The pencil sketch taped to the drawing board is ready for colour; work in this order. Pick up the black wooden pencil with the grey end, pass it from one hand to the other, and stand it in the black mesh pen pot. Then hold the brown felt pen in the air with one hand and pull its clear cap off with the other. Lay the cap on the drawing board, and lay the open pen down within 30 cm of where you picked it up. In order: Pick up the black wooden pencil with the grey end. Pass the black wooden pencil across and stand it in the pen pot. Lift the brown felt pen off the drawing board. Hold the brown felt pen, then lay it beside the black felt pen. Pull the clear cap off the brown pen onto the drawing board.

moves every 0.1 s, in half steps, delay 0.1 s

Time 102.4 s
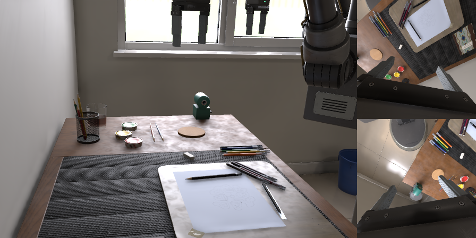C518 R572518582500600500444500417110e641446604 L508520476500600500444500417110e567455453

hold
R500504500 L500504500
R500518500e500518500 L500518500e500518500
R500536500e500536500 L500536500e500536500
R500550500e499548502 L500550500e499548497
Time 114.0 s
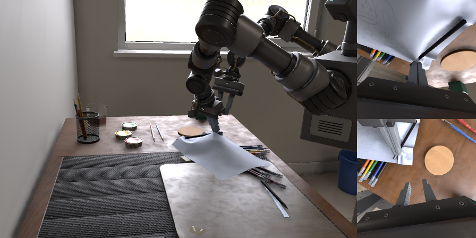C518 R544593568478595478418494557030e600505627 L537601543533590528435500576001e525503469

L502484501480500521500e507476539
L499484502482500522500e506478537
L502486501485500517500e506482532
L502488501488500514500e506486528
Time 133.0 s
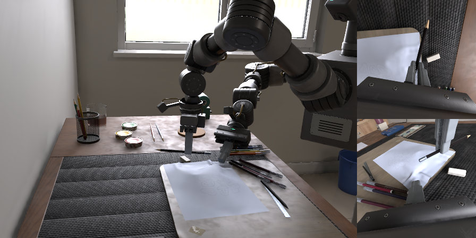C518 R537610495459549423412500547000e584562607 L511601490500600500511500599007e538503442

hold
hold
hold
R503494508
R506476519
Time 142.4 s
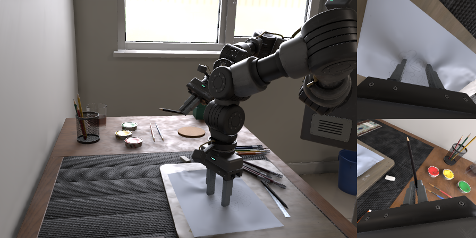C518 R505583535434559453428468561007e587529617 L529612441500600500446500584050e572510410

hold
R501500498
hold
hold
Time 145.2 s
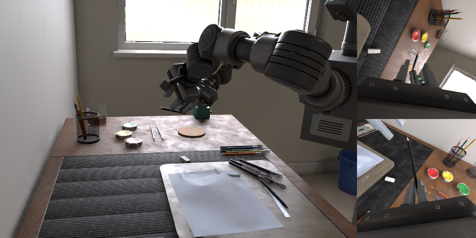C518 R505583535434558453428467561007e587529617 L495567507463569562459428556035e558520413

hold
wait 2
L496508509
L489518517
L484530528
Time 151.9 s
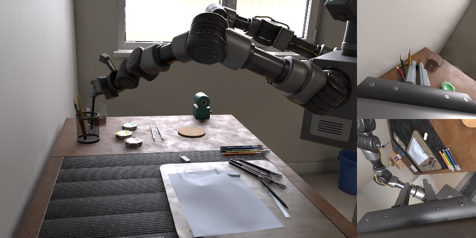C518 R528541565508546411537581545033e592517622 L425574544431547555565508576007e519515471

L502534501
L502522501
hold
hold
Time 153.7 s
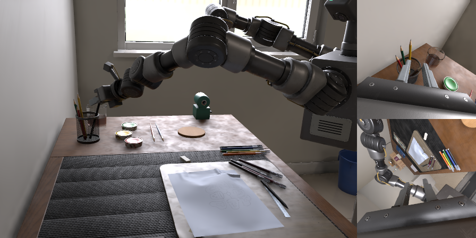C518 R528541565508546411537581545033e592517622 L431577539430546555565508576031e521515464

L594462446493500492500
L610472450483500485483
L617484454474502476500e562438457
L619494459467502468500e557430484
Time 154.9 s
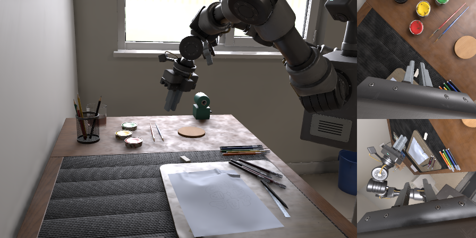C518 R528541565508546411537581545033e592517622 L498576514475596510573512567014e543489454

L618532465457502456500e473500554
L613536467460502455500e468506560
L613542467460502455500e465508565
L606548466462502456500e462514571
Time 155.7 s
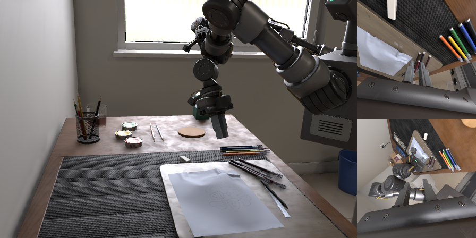C518 R528541565508546411537581545033e592517622 L539594500529586459580502560014e530493477

L523540485e468548502
L511524492499500497500
hold
hold
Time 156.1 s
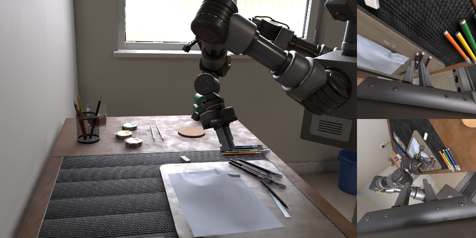C518 R528541565508546411537581545033e592517622 L544601497534582455580500560014e523503480

L500500500
hold
L501500498
L504504493
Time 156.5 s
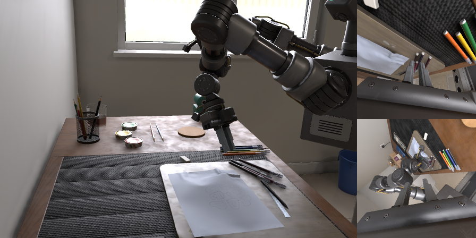C518 R528541565508546411537581545033e592517622 L544602497534583455580500560014e523503480

L508510484
L513520473500498500500
L515526470
L511526479500498500500
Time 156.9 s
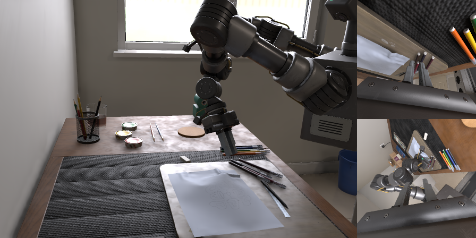C518 R528541565508546411537581545033e592517622 L545604493535582455579500561014e523505477

L504520491
L501514498
L502510501
L500506500
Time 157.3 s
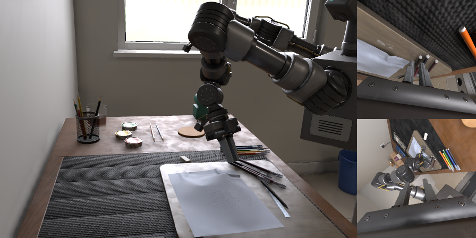C518 R528541565508546411537581545033e592517622 L546608491535582455579500562014e521508475

L500504500
hold
hold
L498504499
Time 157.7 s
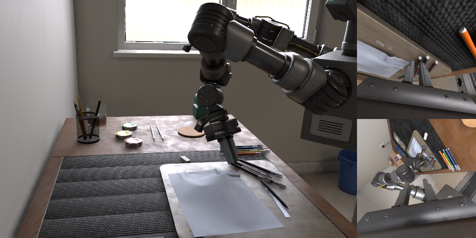C518 R528541565508546411537581545033e592517622 L546609491535582455579500562013e521509476

L496504498
L496502498
L496500498
L496498498
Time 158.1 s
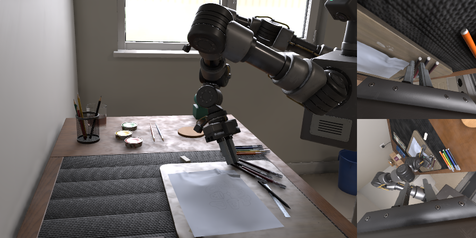C518 R528541565508546411537581545033e592517622 L546609491535582455579500561014e521509476

L497500496
hold
hold
hold
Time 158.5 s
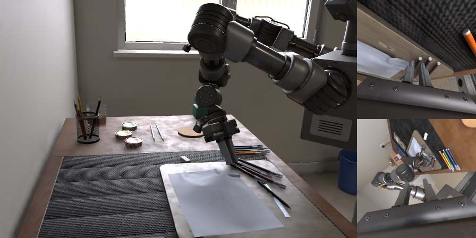C518 R528541565508546411537581545033e592517622 L545609490535583456579500562014e521509475

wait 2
L499500502500506500500
L499502502500512500500
L501504503500510500500
L502504501
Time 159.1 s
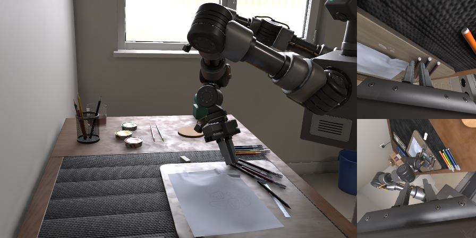C518 R528541565508546411537581545033e592517622 L545610490533582454582500557014e521509477

L500504500
L499504497
L500504500
hold
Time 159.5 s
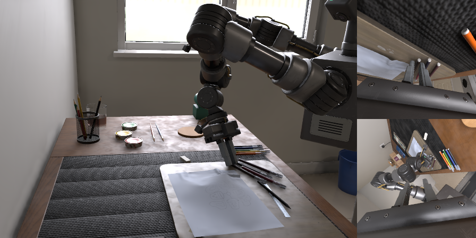C518 R528541565508546411537581545033e592517622 L545610490532583454582500557014e520509478

hold
L500500500500500500487
hold
hold
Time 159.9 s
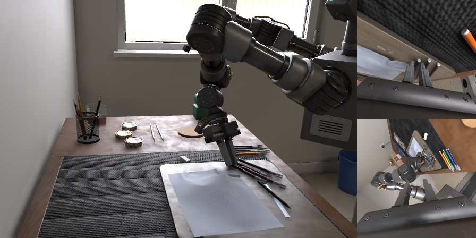C518 R528541565508546411537581545033e592517622 L545611490532582453582500557010e520510478

hold
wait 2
L500484500
L502464501
L501434507502502501500
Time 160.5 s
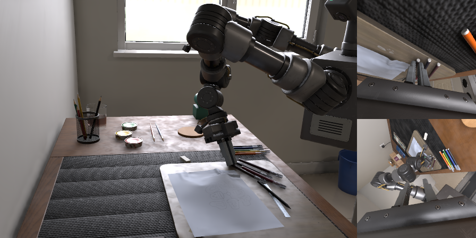C518 R528541565508546411537581545033e592517622 L545610490532582453582500557008e521509477

R501500498 L499414515507508499500
R503506490 L495408531522522500500e553434462
R504516479 L493414546536538500500e556444452
R505534460e493532514 L492426556541548503500e551454452
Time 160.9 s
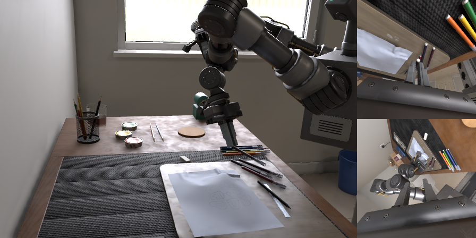C518 R528541564508546411537581545033e592517622 L545594494529586458586496551008e529497472

R505546445e489546517 L491436563542554505500
R506546443 L489444566541556507500
R506542447 L489448571540556509500
R505530460 L488450572539556515500
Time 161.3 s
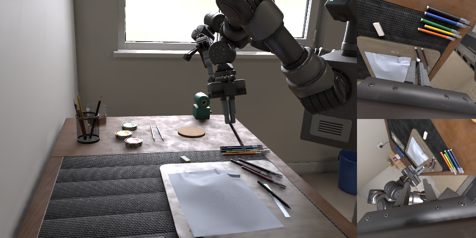C518 R529549555509546411537581545033e590525624 L543580506514596477598489514008e539489463

R504520475 L488452572536556518500
R501510489 L489450575534558522500
L488450577530558524500
L488448577527556527500e513488497
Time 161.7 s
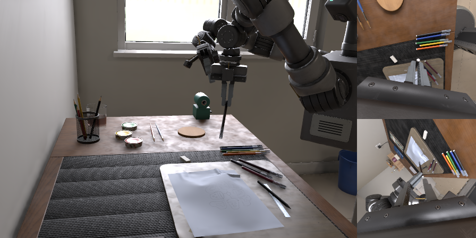C518 R530554548508546411537581545033e589530623 L541570521497600500596503472008e544485459

L488444577524552528500
L492446570519544525500
L494454557513532522500
L495464542510522516500
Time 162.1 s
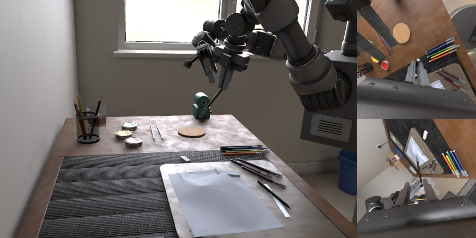C518 R530554548508546411537581545033e589530623 L539559536483596520577526442008e547482459

L495474527506514510500
L497486514
hold
hold
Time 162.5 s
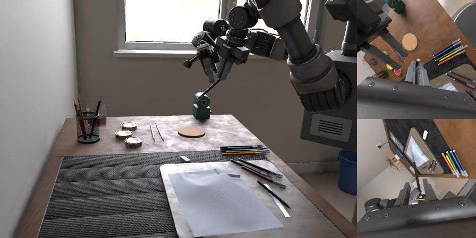C518 R530554548508546411537581545033e589530623 L538553543478594527568535435008e549480461

hold
R503504490 L501500498
R503510481
R504516470
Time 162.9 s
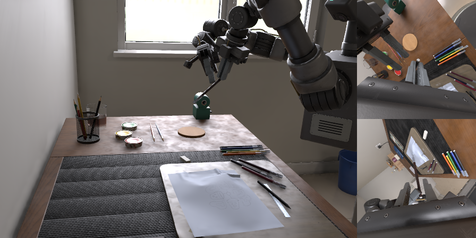C518 R530555547508546411537581545033e588531623 L538553543478594527568535435008e549480461

R504518466500502500500
R505518467
R504514475
R503510481
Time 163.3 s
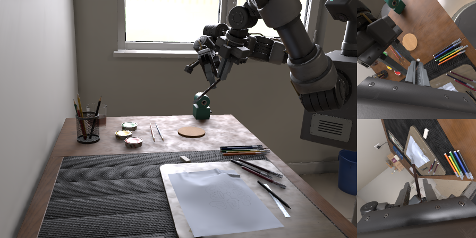C518 R530558541508546411537581545033e587535622 L538553543478594527568535435008e549480461

R502508487
R501504494
hold
hold
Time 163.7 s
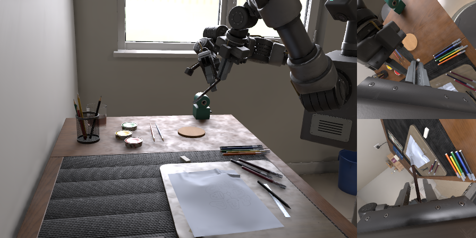C518 R531560539508546411537581545033e587537621 L538553543478594527568535435008e549480461

R500500500500500500467
hold
hold
hold
hold
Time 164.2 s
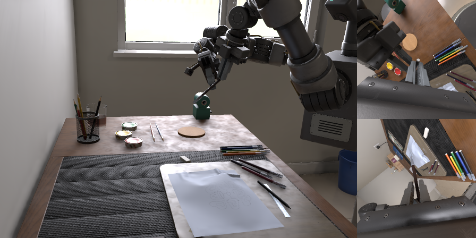C518 R531560539508546411537581545009e587537621 L538553543478594527568535435008e549480461

hold
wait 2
L500498500500500500525
hold
hold
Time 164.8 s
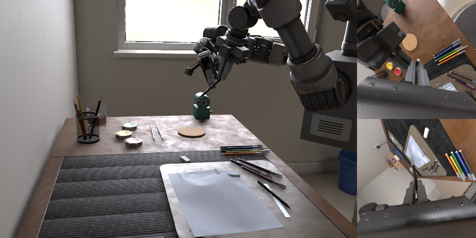C518 R531560539508546411537581545007e587537621 L538553543478594527568535435016e549480461

hold
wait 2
L503494499
L504484496
L506466487
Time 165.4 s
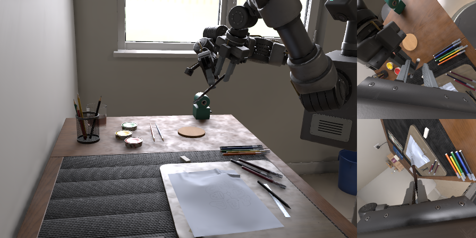C518 R531560539508546411537581545007e587537621 L538553543478594527568535435033e550480461

L510448476497502496500
R504502500501500503500 L501464458491504487500e510506471
R513508497504498511500 L484504438480510472500e483522480
R520518496506492523500 L467548432474512462500e462532496
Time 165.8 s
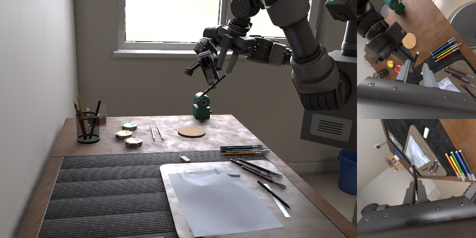C518 R531560539507546411537581545007e587537622 L539545538482595526568531434033e553479456

R525526495510486538500 L463570439474512462500e454532511
R531528496514482552500 L472572453478510469500
R536530496519478561500 L486566466483510476500
R538530496521474564500 L494552481488506483500
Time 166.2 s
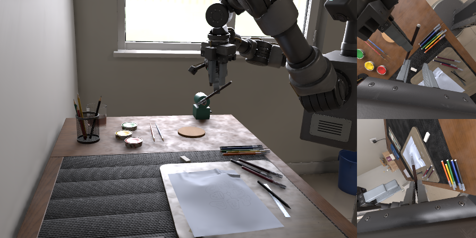C518 R536564537502553416512584553007e588540628 L532557525507599510566502425033e545485456

R536530496522472563500 L499536493
R532530494521474555500 L501522498
R532526494520476546500
R527522496514482534500
